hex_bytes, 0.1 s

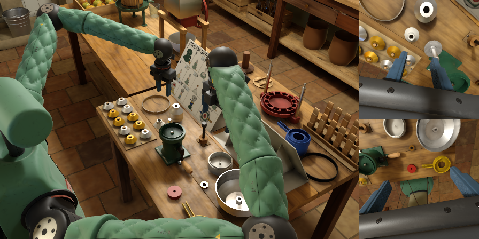R 120 720 851, 0 100 0, 55 0 -84, 110. L -70 902 1254, 0 100 0, 77 0 -64, 44. Base. Camera 1112, 0 65 76, 100 0 0

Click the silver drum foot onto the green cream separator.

8028078028008008000007858BE8D18048077A89A3800800800
